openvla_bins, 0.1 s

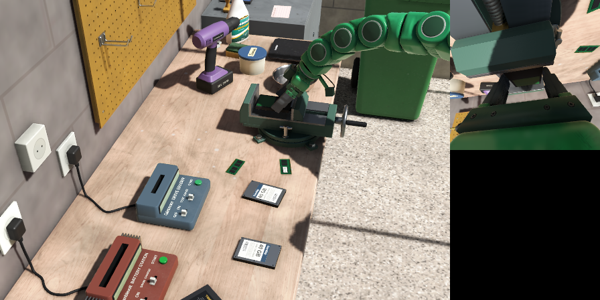R 163 -149 1645, -55 57 61, -25 59 -77, 69. Camera 984, -1 -80 -60

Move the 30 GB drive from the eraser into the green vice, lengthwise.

127 131 130 128 128 128 160
